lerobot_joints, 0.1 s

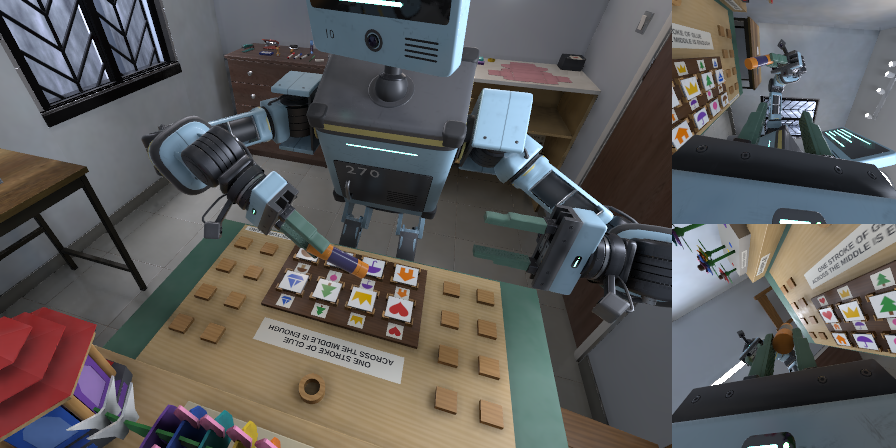R joints 117 40 -67 103 -70 54 -94, 535 -30 1079, 15 84 -52, -36 -44 -82, 25. L joints 78 56 -24 104 146 -65 25, 483 210 1126, 1 -100 0, -18 0 98, 46. Torso joints 355. Base. Camera 880 101 1434, -74 -22 -64, -30 95 2
{"right_j1.pos": 116.7, "right_j2.pos": 40.3, "right_j3.pos": -67.0, "right_j4.pos": 103.1, "right_j5.pos": -70.0, "right_j6.pos": 54.4, "right_j7.pos": -93.9, "right_grip.pos": 23, "left_j1.pos": 77.5, "left_j2.pos": 56.5, "left_j3.pos": -23.6, "left_j4.pos": 103.9, "left_j5.pos": 146.1, "left_j6.pos": -64.9, "left_j7.pos": 24.6, "left_grip.pos": 42, "t1.pos": 355.3, "forward.pos": 0.0, "left.pos": 0.0, "turn_left.pos": 0.0}

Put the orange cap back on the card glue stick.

{"right_j1.pos": 122.0, "right_j2.pos": 33.4, "right_j3.pos": -72.1, "right_j4.pos": 94.6, "right_j5.pos": -73.9, "right_j6.pos": 64.1, "right_j7.pos": -99.5, "right_grip.pos": 15, "left_j1.pos": 75.9, "left_j2.pos": 56.1, "left_j3.pos": -20.4, "left_j4.pos": 102.4, "left_j5.pos": 145.8, "left_j6.pos": -67.9, "left_j7.pos": 25.0, "left_grip.pos": 42, "t1.pos": 355.0, "forward.pos": -0.2, "left.pos": -0.1, "turn_left.pos": 0.0}
